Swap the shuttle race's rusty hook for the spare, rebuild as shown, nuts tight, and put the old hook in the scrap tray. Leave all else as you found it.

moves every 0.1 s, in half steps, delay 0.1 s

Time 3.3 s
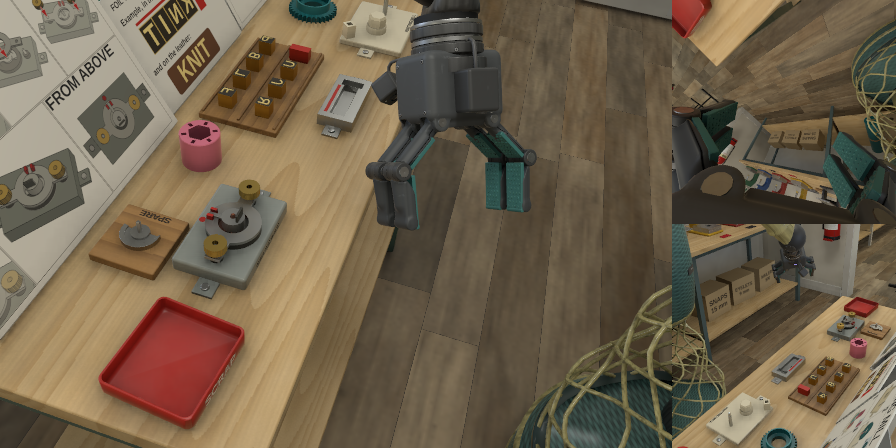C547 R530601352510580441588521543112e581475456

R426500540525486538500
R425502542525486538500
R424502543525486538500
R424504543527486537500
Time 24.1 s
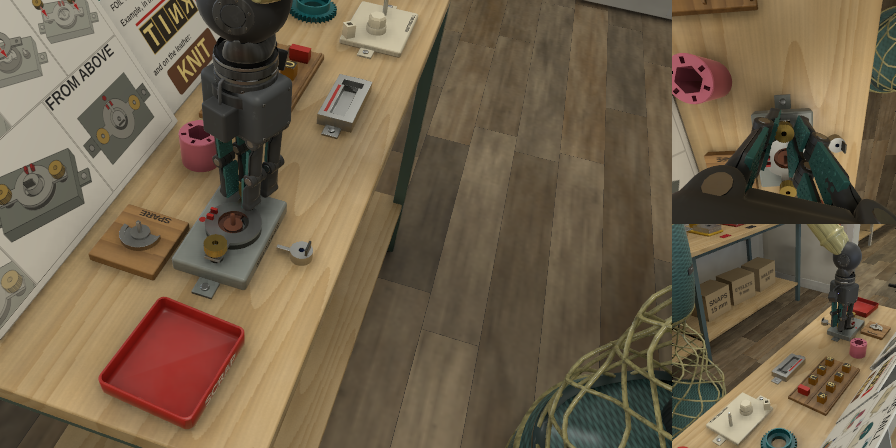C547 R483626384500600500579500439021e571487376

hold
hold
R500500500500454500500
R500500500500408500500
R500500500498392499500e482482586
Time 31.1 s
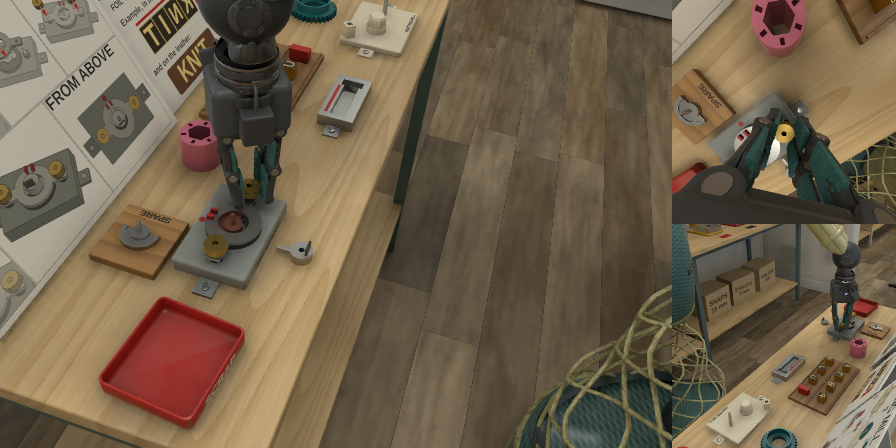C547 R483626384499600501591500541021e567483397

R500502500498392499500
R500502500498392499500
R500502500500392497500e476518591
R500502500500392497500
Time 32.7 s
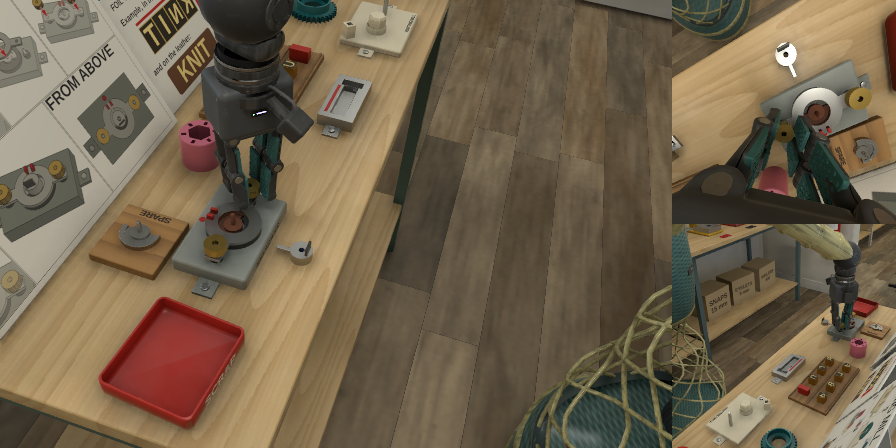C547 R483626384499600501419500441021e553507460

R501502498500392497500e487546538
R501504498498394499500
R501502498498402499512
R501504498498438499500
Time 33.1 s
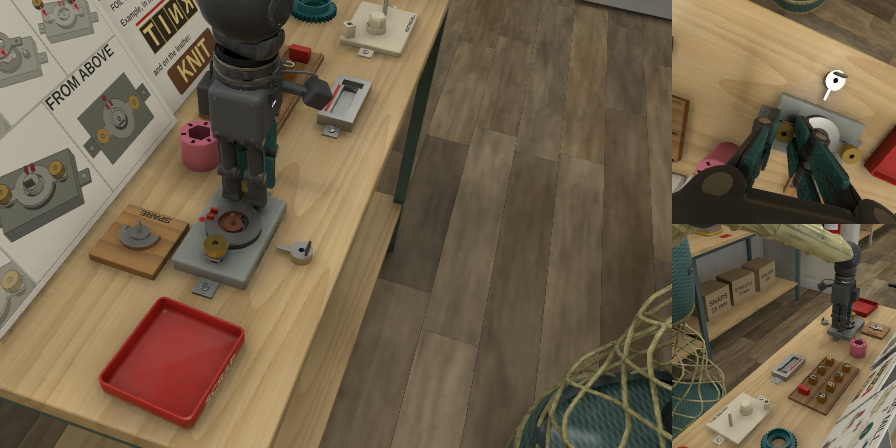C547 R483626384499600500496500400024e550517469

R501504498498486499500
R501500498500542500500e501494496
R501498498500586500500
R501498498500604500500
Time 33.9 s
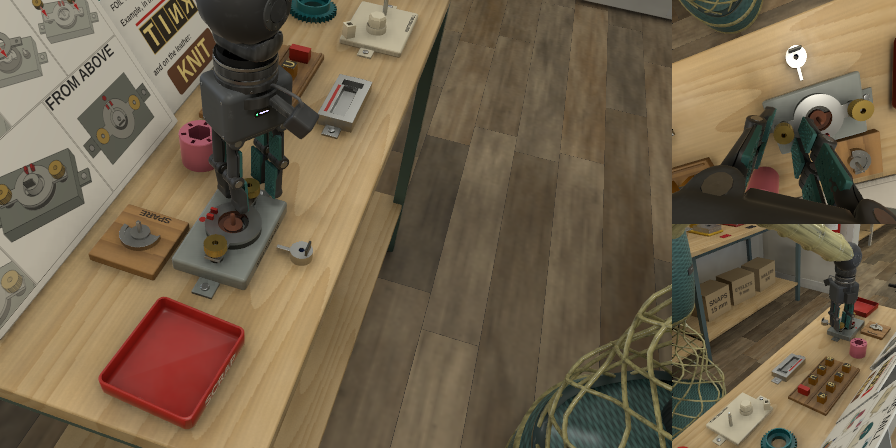C547 R483626384500600499410500456033e553507460

R501498498502608501500
R501500498500608500500
R500498500500606500500
R500498500501606498500e514462441
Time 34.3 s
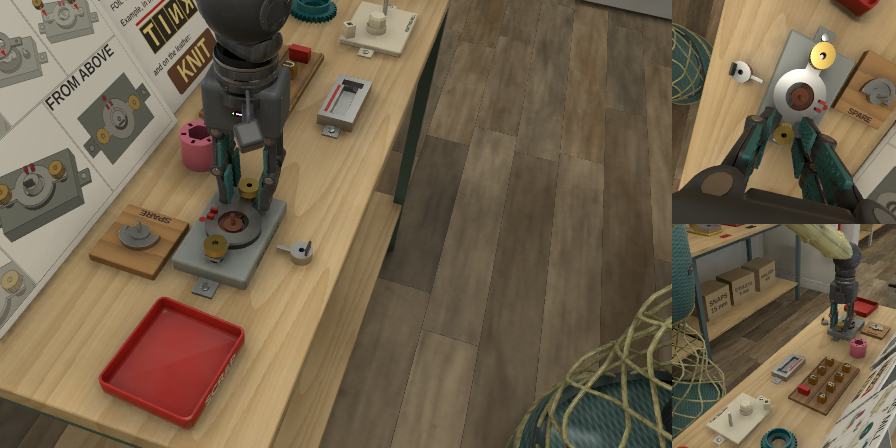C547 R483626384500600499404500527033e555500452

R500498500503608500500
R500500500502608501500e515464432
R501498498502606501500
R503498500500608500500
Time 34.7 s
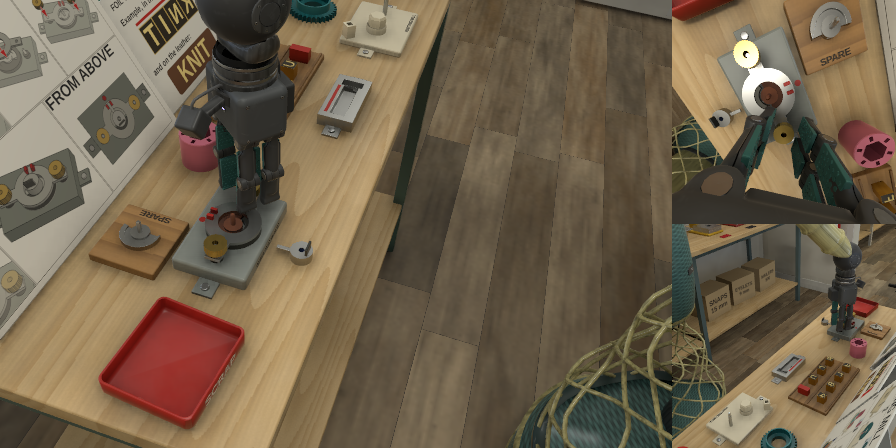C547 R483626384500600500455500589033e558492437

R500500500500608500500
R500498500502606501500e518480424
R500498500502606501500
R500498500500606500500
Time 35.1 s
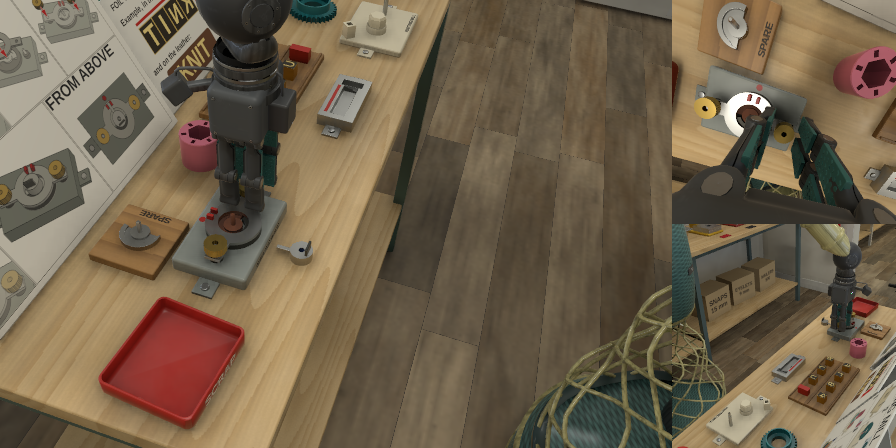C547 R483626384500600500545500589033e563485416

R501500498500606500500
R501500498500608500500
R500498500500608500500e516500420
R500498500503606500500
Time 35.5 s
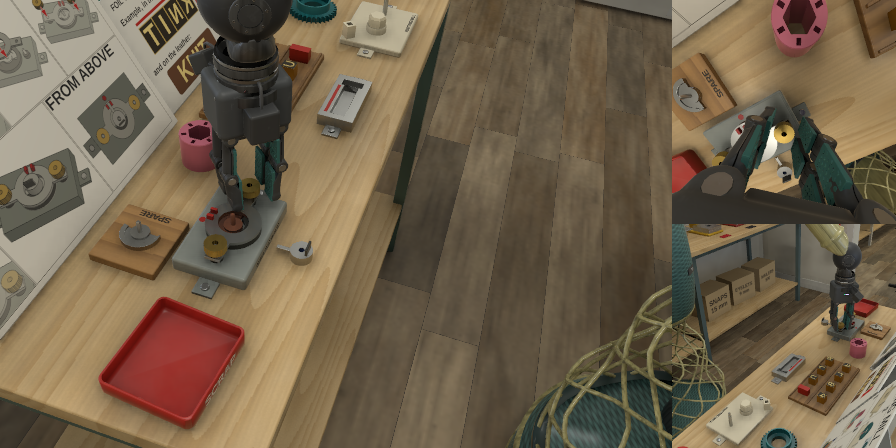C547 R483626384500600499596500527033e567483398

R500500500503606500500e516508420
R501500498500606500500
R500500500500602500467
R500500500502568501500
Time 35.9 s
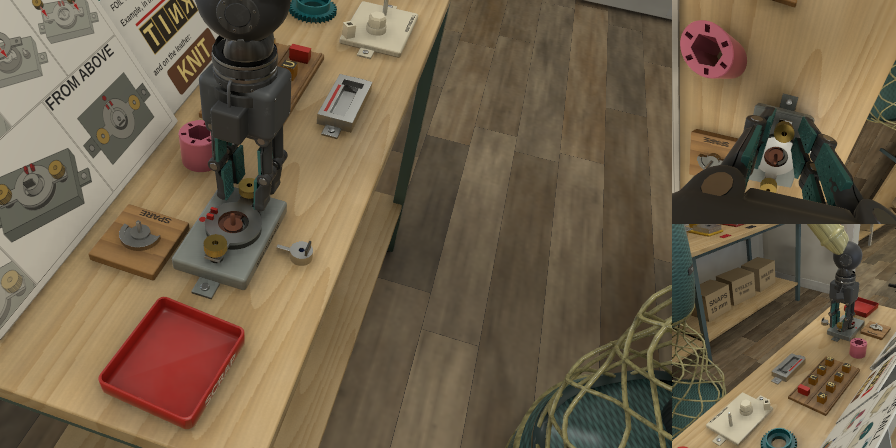C547 R483626384501600500586499449033e570486381

R500500497502528501500
hold
hold
R500498500
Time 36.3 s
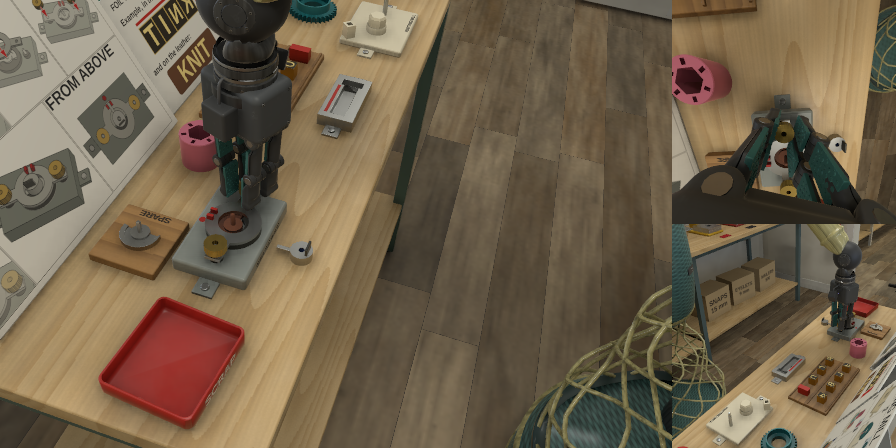C547 R483626384500600500579500438021e571487378

hold
hold
R500500500500452500500
R500500500500406500500
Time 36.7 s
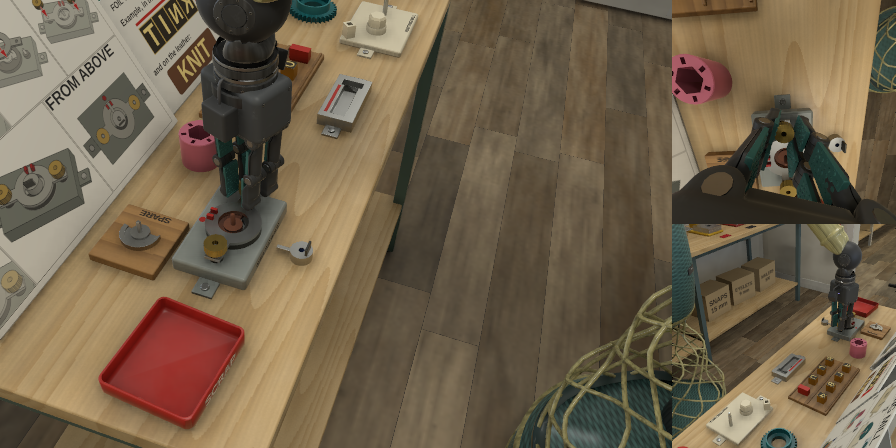C547 R483626384500600501582500443021e571487378

R500500500498392499500
R500500500498392499500e480488592
R500500500498390499500
R500500500497392498500
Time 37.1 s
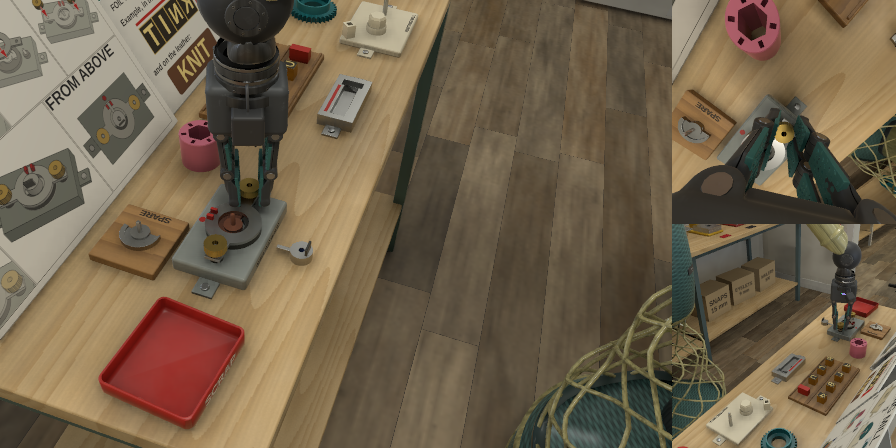C547 R483626384500600501598500521021e568484394

R500500500498392499500
R500500500498392499500
R500500500500392497500e478514591
R500500500500392497500
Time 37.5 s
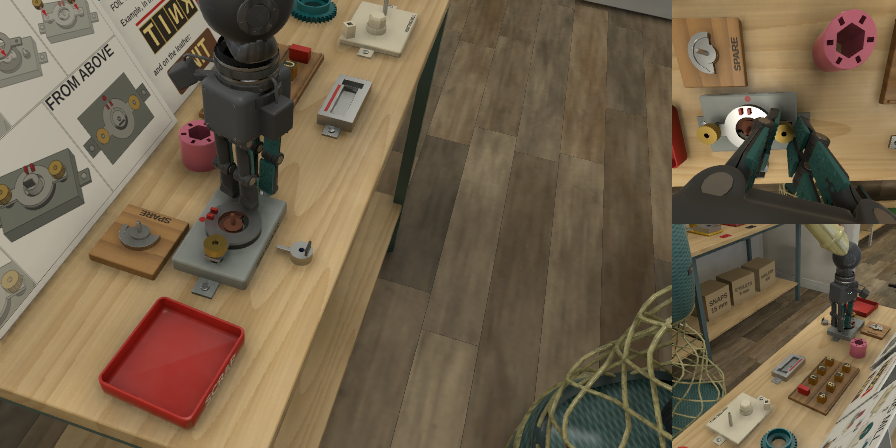C547 R483626384500600500550500587021e564484412

R500500500498392499500
R501500498498392499500
R501500498498392499500
R501500498498392499500e479536584
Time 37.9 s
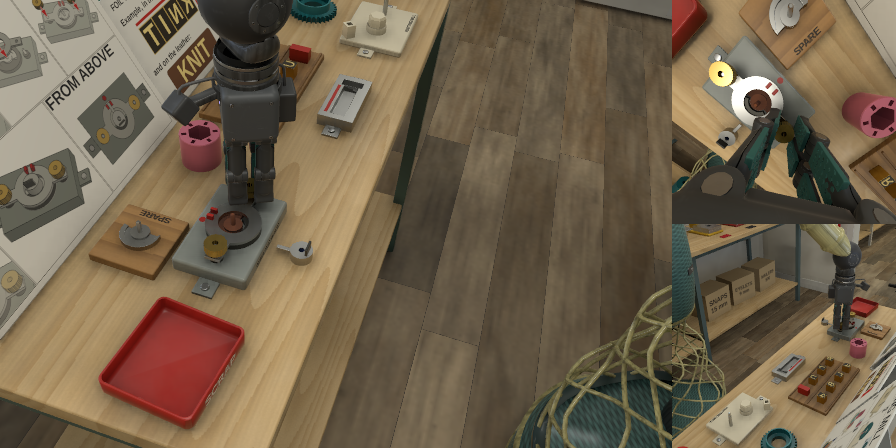C547 R483626384500600501469499595021e560488430

R501500498498390499500
R500500500498392499500
R501500498500392497500
R501500498500392497500e482550566
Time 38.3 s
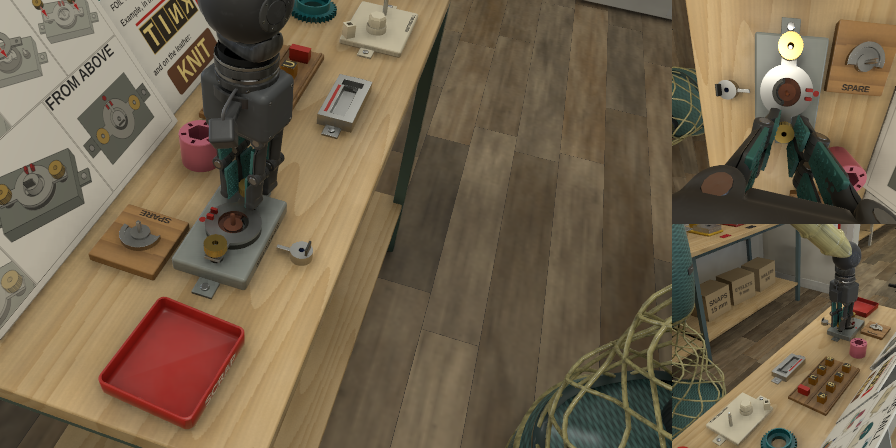C547 R483626384499600501409499541021e556496446

R501500498498392499500
R501502498497392498500
R501502498498390499500
R501502498498392499500e487548548
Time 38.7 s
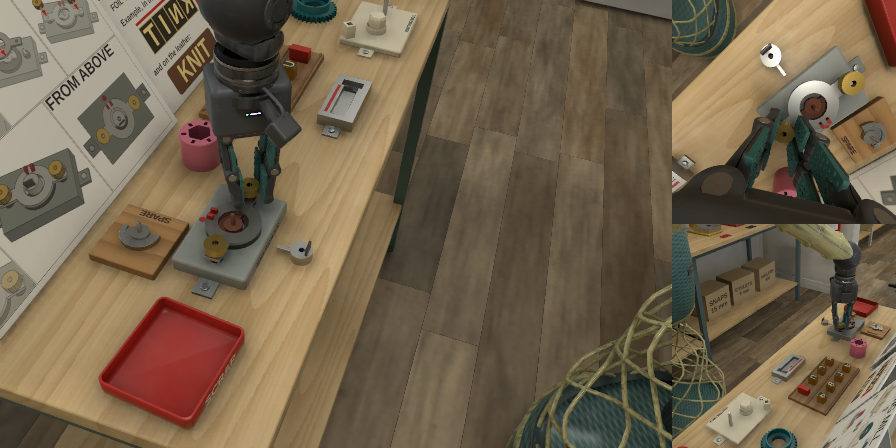C547 R483626384499600500413500450021e553507461

R501502498500392497500
R501502498500392497500
R501502498498394499500e489542532
R501502498498402499512
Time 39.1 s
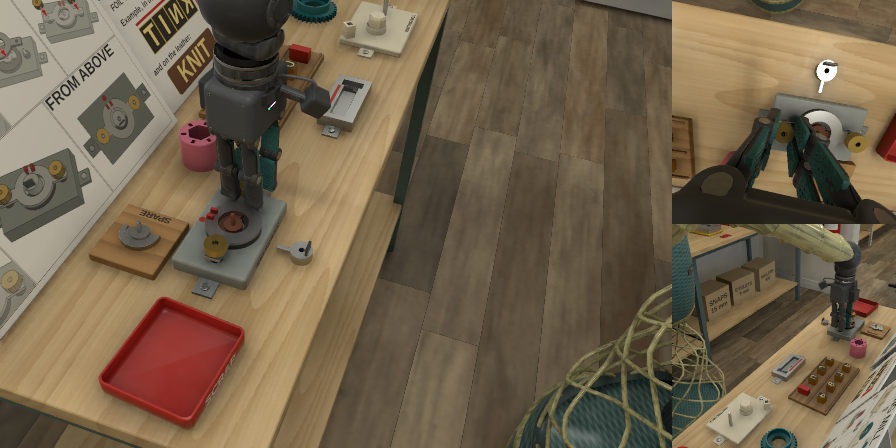C547 R483626384500600500469500405021e551514467

R501502498500440497500
R501502498498486499500
R502500497500540500500e502492494
R501498498500586500500
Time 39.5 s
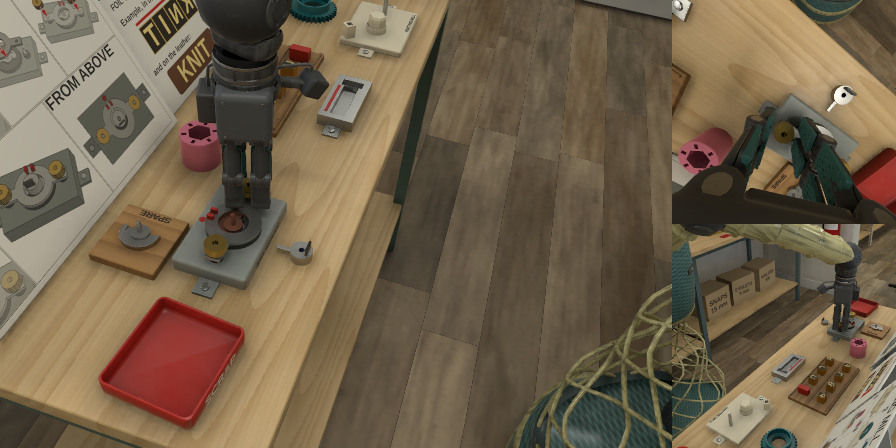C547 R483626384500600500499500400033e550519471

R501498498500604500500
R500498500502608501500e509462467
R501498498502608501500
R501500498500608500500
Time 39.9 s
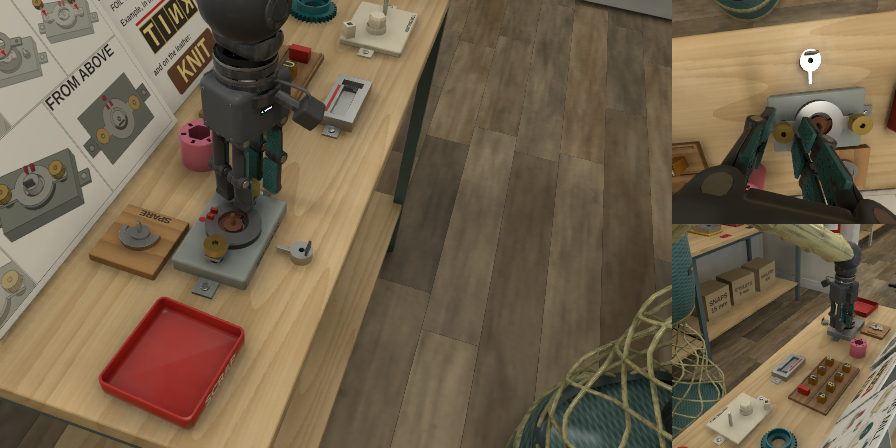C547 R483626384500600500428500431033e551512465

R500498500500608500500e509460460
R500498500500608500500
R500500500500608500500
R501498498503606500500e513460445
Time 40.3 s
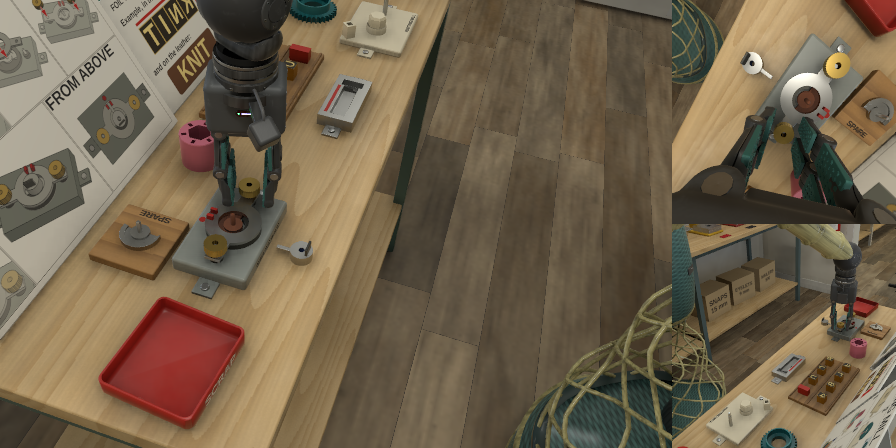C547 R483626384500600499400500507033e554503456

R501498498503606500500
R500498500500608500500
R500498500500606500500
R500498500502606501500e518466431
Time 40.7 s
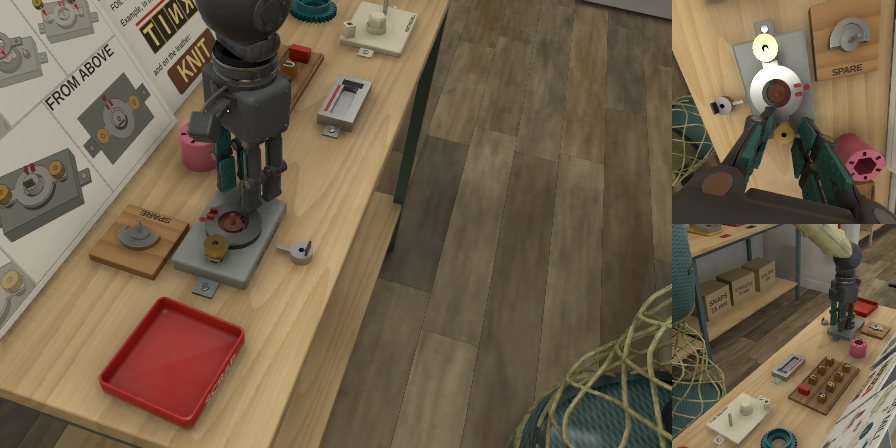C547 R483626384500600500437501578033e557494443

R501498498502608501500
R503500500500608500500
R500498500500608500500
R500498500502606501500
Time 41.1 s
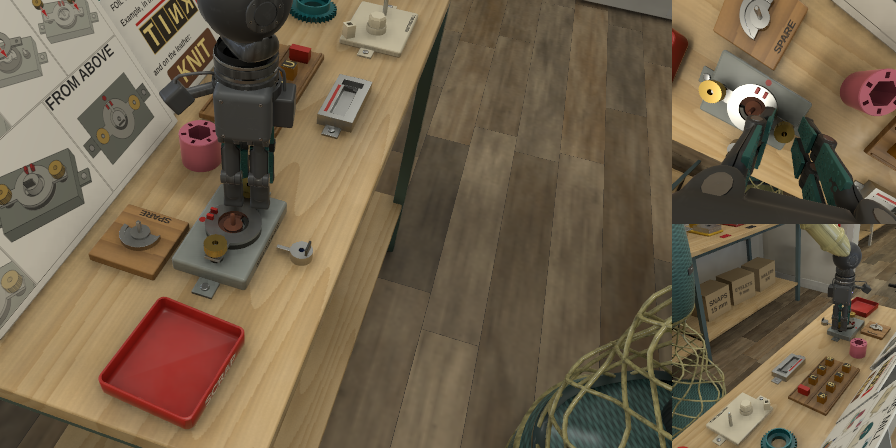C547 R483626384500600500515500599033e561487427

R500500500503608500500e518486421
R501500498500606500500
R500500500500606500500
R500498500500608500500
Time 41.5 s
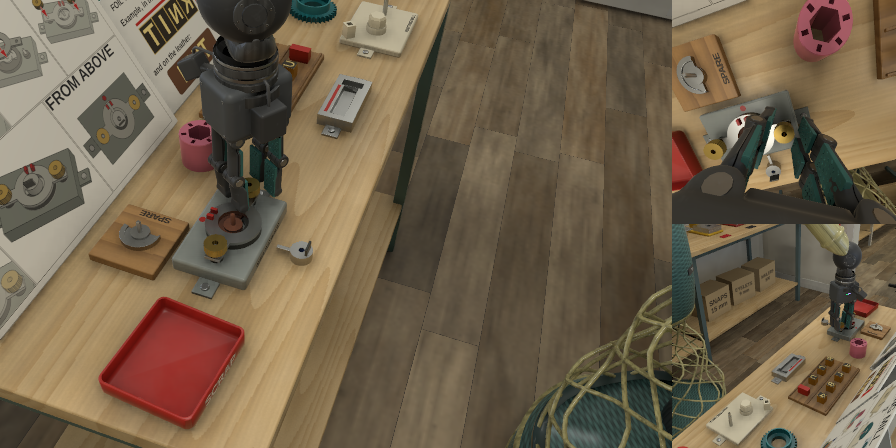C547 R483626384500600500583500556033e564484409

R501498498502608501500
R501500498502606501500
R500500500500606500500e515510425
R500500500500602500467
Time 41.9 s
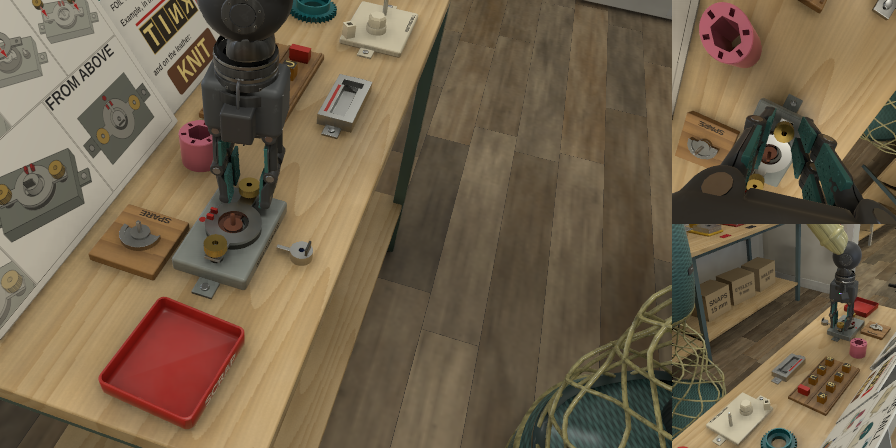C547 R483626384500600500597500476033e569484390

R500500500500568500500
R501498498500528500500
R500498500
hold
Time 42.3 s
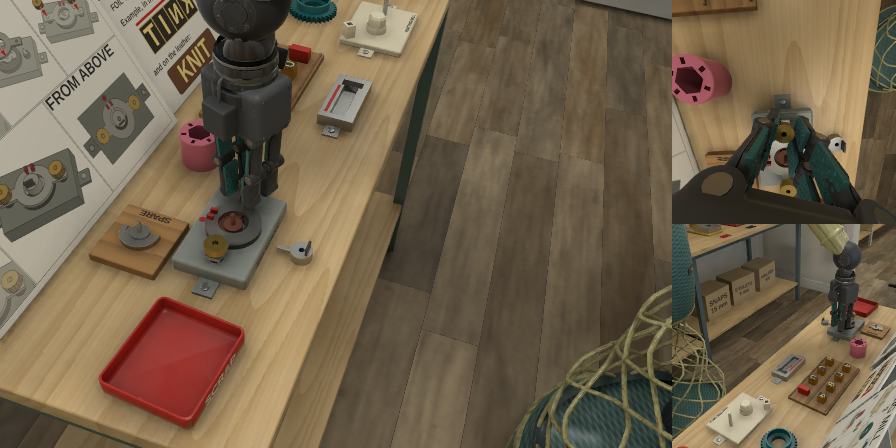C547 R483626384500600499579499439021e570486380

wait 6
R501496498
hold
hold
R501496498502454501500
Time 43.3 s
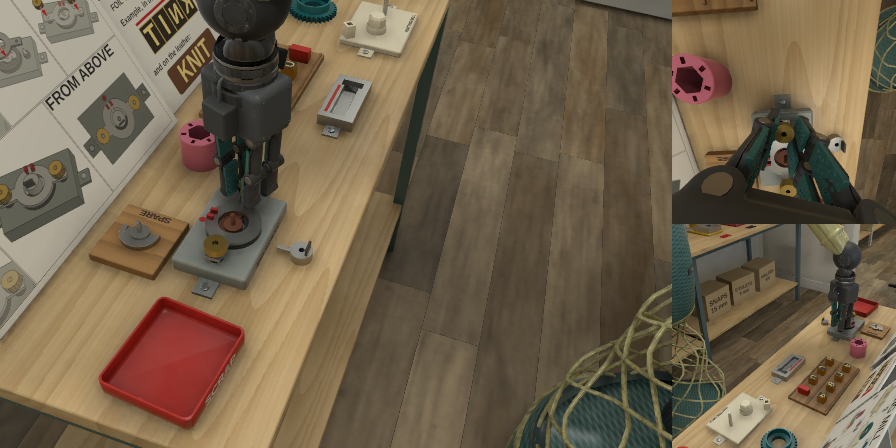C547 R483626384500600499579499439021e571486380

R500496500500408500500
R500496500498392499500e482484586
R500496500498390499500
R500496500498390499500e482494593
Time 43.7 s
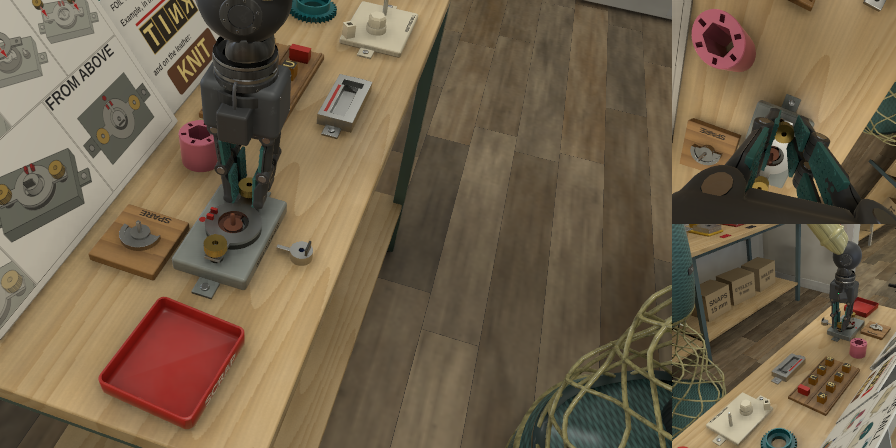C547 R483626384500600501599500490021e568484390

R501496498498392499500
R501496498498392499500
R501498498498392499500e478508591
R501498498500392497500
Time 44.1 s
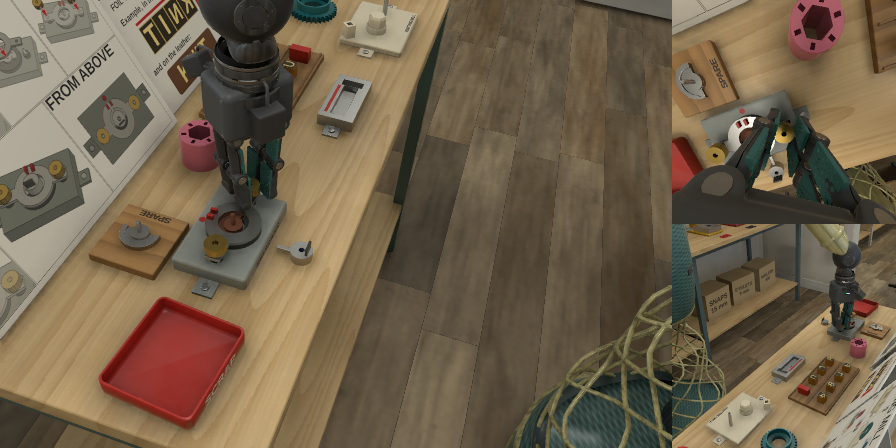C547 R483626384499600501566500575021e564484413

R500498500500392497500
R501498498500392497500
R501498498498392499500e480530589
R501498498498392499500
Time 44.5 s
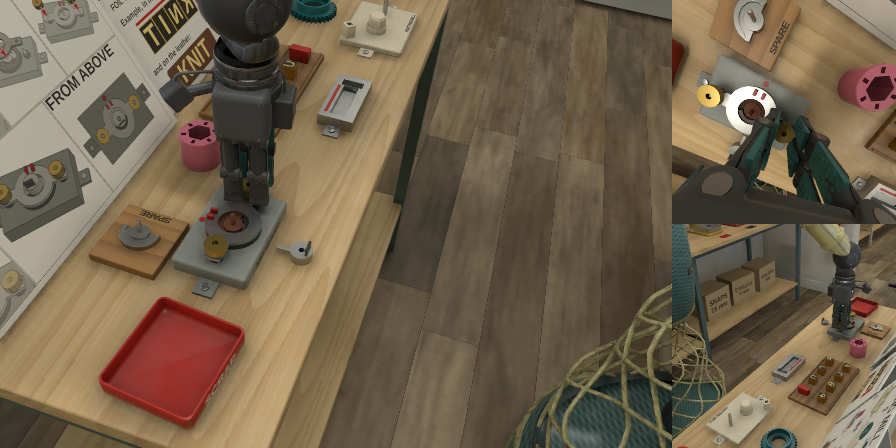C547 R483626384500600501500499600021e561487426

R501498498498394499500
R501498498498392499500
R501498498500390497500e479546576
R501498498500392497500
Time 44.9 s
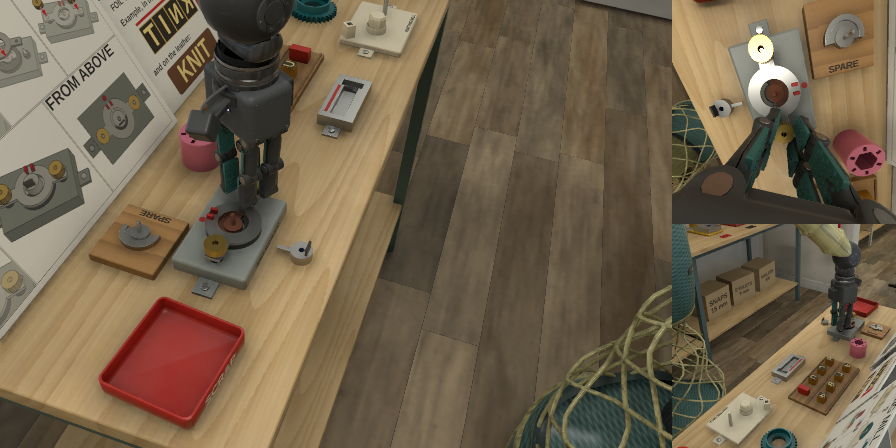C547 R483626384499600501419499558021e556496447

R501498498497394498500
R501498498497392498500
R501498498498392499500e486548554
R501498498498392499500
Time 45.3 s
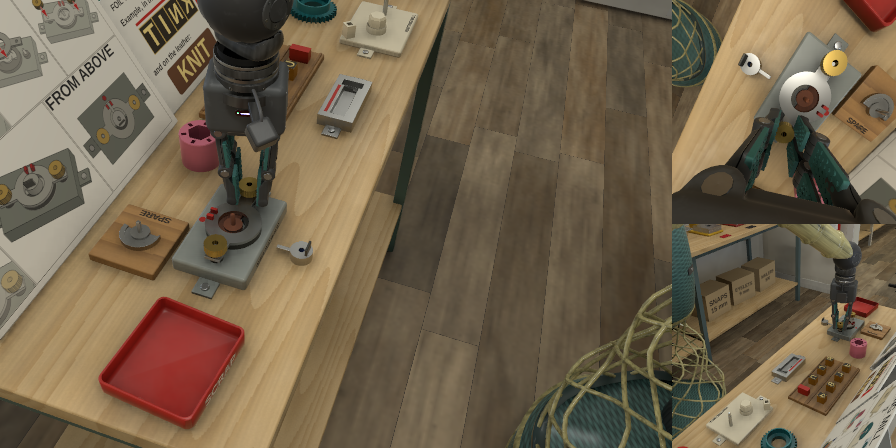C547 R483626384500600500401500490021e554503456

R501496498498392499500
R501496498500392497500e489544539
R501498498501392498500
R501500498498394499500
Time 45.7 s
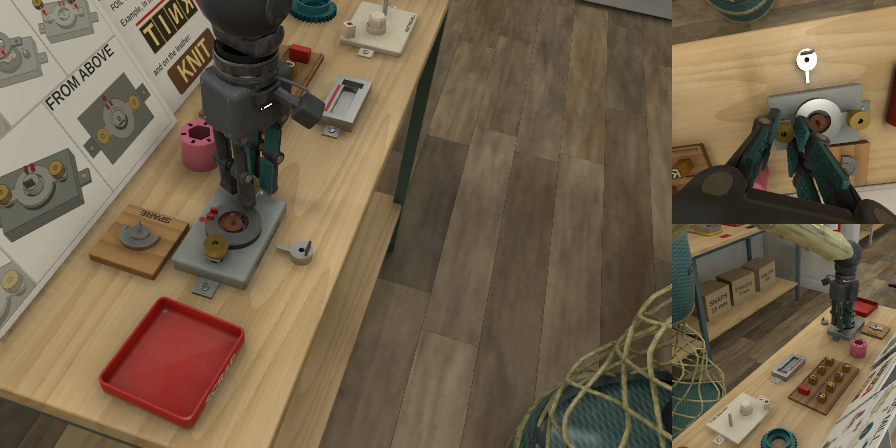C547 R483625384500600500441500420021e551513466

R501498498498400499500e493536530
R501498498500436500500
R501500498500476500500
hold
